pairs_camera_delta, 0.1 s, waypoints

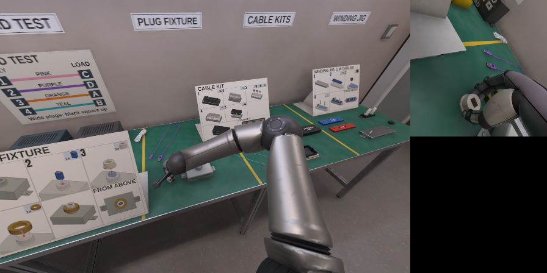R -145 170 641, 0 77 64, -55 -53 64, 21, tips 12 23 104, 20 56 106, 5 57 105, -8 34 51. Base. Camera 1357, 0 -77 -64

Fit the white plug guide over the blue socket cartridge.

position x=+0 y=-3 z=-2 rotation rx=+0.1 ry=+0.4 rz=+0.3 grip=-15 thumb thumb_x=+2 thumb_y=+14 thumb_z=-4 index index_x=-1 index_y=-8 index_z=-2 middle middle_x=+0 middle_y=-5 middle_z=-2 ring ring_x=+0 ring_y=+0 ring_z=-2 | base forward=+0 left=+0 turn_left=+0.0
